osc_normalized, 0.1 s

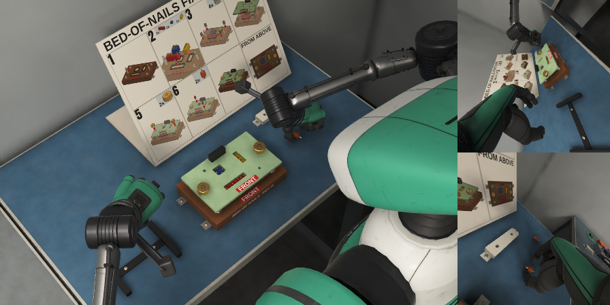R 429 -269 19, 1 -3 -100, 8 -100 3, 17, tips 15 24 125, 15 69 126, 7 44 73, -10 41 66, -21 39 59. L 463 164 140, 44 1 -90, -17 98 -7, 46, tips 15 -17 124, 24 -78 126, 6 -78 126, -10 -40 66, -22 -39 60. Camera -102 498 1156, 42 -43 -80, -73 -68 -1

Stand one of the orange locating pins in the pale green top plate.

[0.001, 0.000, 0.044, 0.000, 0.000, 0.000, 0.65, 0.000, 0.000, 0.000, 0.000, 0.000, 0.000, 0.000, 0.000, 0.000, 0.000, 0.000, 0.000, 0.000, 0.000, 0.000, 0.000, 0.000, 0.000, 0.000, 0.000, 0.000, 0.04, 0.000, 0.000, 0.000, 0.000, 0.000, 0.000, 0.000, 0.000, 0.000, 0.000, 0.000, 0.000, 0.000, 0.000, 0.000]
